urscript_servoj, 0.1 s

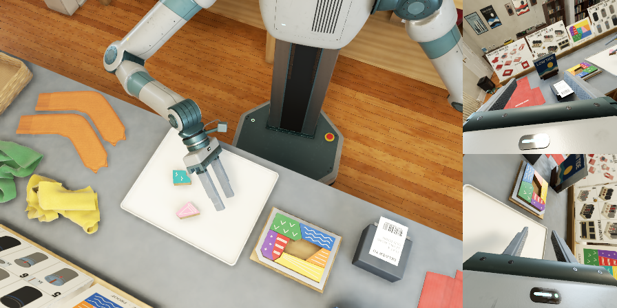R joints 35 46 -49 125 -138 57 -31, 598 -114 120, 56 55 -62, 78 -12 61, 62. L joints -1 37 59 134 86 -89 157, 452 483 342, 88 -35 -33, -42 -89 -19, 128. Torso joints 795. Base. Camera 905 39 1115, -40 -16 -90, -27 96 -4
servoj([0.6104, 0.8001, -0.8504, 2.1898, -2.4041, 0.9921, -0.5448]) # right
rq_move(132) # right
servoj([-0.0192, 0.6520, 1.0238, 2.3455, 1.4993, -1.5518, 2.7410]) # left
rq_move(0) # left
set_torso([0.795])
set_base([0.000, 0.000, 0.0000])

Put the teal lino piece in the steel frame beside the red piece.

servoj([0.7417, 0.8670, -0.9028, 2.2303, -2.2741, 1.2551, -0.5850]) # right
servoj([-0.0188, 0.6528, 1.0218, 2.3445, 1.4970, -1.5516, 2.7414]) # left
set_base([0.000, 0.000, -0.0002])
